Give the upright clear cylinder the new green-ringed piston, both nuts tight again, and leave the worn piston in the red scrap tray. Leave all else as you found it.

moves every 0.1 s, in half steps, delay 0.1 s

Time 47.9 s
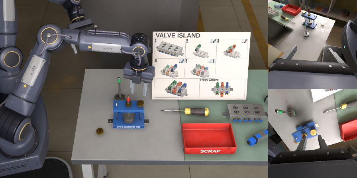C543 R506768533500600500596500472040e428706538 L451767603535565433409506458110e372683617

hold
R498498498
R496488498500500498500
R490474496500502496500
R484454496500502492500e472474488
R478438494500502490500e462462482
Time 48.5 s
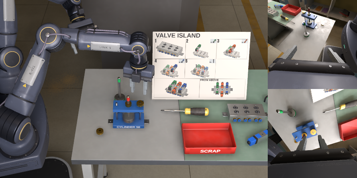C543 R506766533502600500596498472040e427705538 L451767603535565433409506458110e372683617

R472422492500504488500e452456476
R464410488500506488500e442450472
R456402482502506486500e434446462
R448396472502508486500e426442448
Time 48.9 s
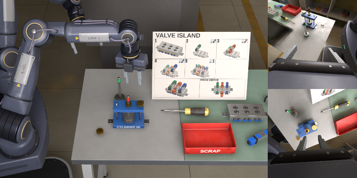C543 R499749532511599500594490469040e413693531 L451767603535565433409506459110e372683617

R442398462504508486500e424442434
R440404454506508488500e426446422
R438410444508508490500e426448408
R438426436508510494500e434456396
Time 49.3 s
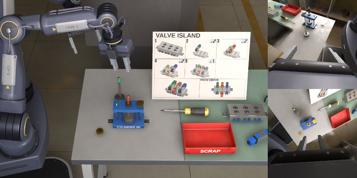C543 R488728524521598503591481463040e396681515 L451767603535565433409506459110e372683617

R444444430510510496500e444464384
R450462426510508500500e458472374
R460482426508506504500e476482370
R468500430506504508500e492492370
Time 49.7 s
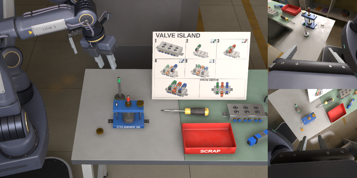C543 R478718512524597508588482457040e388676496 L451767603535565433409506459110e372683617

R478520438506500510500e510502374
R488536450504498512500e526508382
R498548462500496512500e544514392
R504556474496494514500e556520404
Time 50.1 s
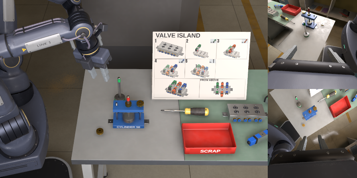C543 R473723499517598512589490456040e391676465 L451767603535565433409506459110e372683617

R506562486494492514500e566526420
R506562498494490512500e568528438
R508562506492490510500e568528452
R506562516490488508500
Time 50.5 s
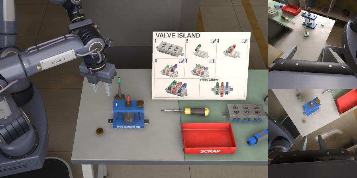C543 R475734496508599509592496460040e401680453 L451767603535565433409506458110e372683617

R506556516490490508500
R504548516492490506500
R504540516494490504500
R500530514494492502500
